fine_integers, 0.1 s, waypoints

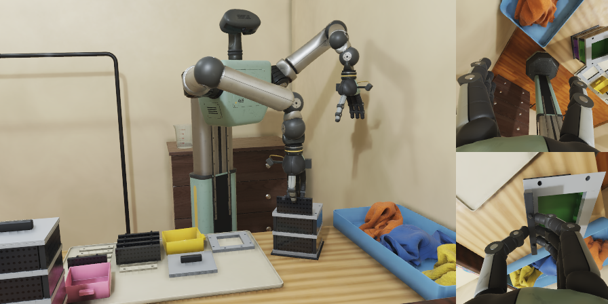R 530 -210 213, -2 4 -100, -44 90 5, 6, tips 0 -12 144, 23 11 146, 0 12 146, -23 12 146. L 482 203 445, 0 0 -100, 0 -100 0, 126, tips 0 76 145, 23 -74 147, 0 -74 147, -23 -74 147. Base. Camera 1373 -1314 607, -71 68 -17, 69 72 -3
52980,-21030,21271,7005,-30518,-724,642,0,-1245,14397,2303,1145,14636,0,1167,14632,-2303,1200,14605,48206,20306,44502,-31409,4,28,12610,0,7574,14486,2303,-7403,14656,0,-7403,14656,-2303,-7403,14656,0,0,0

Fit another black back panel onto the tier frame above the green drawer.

52944,-21050,20937,7198,-30499,-736,0,0,542,13501,2303,68,14220,0,87,14223,-2303,206,14208,48163,20239,44532,-31411,2,13,12610,0,7574,14486,2303,-7403,14656,0,-7403,14656,-2303,-7403,14656,-34,-33,-1
